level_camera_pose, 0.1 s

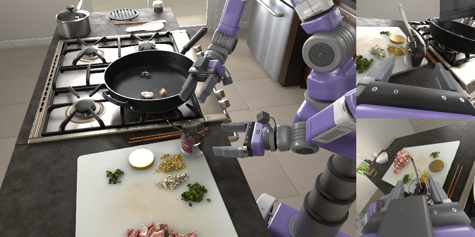R 37 512 716, -48 40 -78, -72 33 61, 60. L 122 609 637, -91 29 31, 32 0 95, 94. Camera 691, -1 64 77, 100 1 0
R509628429452540422428533561060 L531652409409529531532500595094

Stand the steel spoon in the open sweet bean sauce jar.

R511623431455549426429531564060
